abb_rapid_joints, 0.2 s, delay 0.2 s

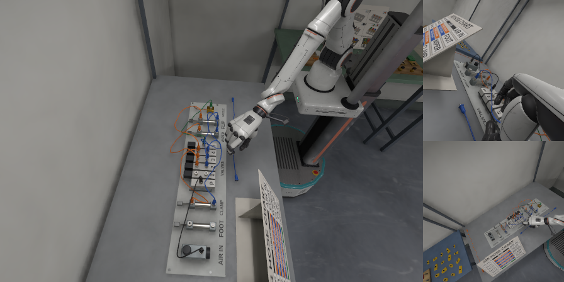R joints -41 31 121 1 -36 16, 532 462 96, 24 28 -93, 68 64 37, 26, tips 24 33 154, 24 99 156, 9 62 105, -14 57 94, -30 55 84. Torso joints 558. Base. Camera 666 1008 903, -2 -60 -80, -100 -4 6
MoveAbsJ [-40.7,30.6,121.3,1.3,-35.7,16.0], vmax, fine, tool0;
g_MoveTo 26.2;
Set_thumb [23.9,33.2,154.5];
Set_index [23.7,99.3,156.1];
Set_middle [9.2,62.0,105.0];
Set_ring [-13.9,57.0,93.7];
Set_little [-30.2,55.1,84.3];
Set_torso [558.1];
Set_base [0.0,0.0,0.0];

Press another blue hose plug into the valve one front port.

MoveAbsJ [-46.7,35.2,114.8,13.9,-26.6,31.9], vmax, fine, tool0;
g_MoveTo 26.1;
Set_index [23.7,99.4,156.0];
Set_middle [9.2,62.1,105.1];
Set_ring [-14.1,57.4,93.4];
Set_little [-29.9,55.0,84.3];
Set_base [0.1,0.2,0.0];
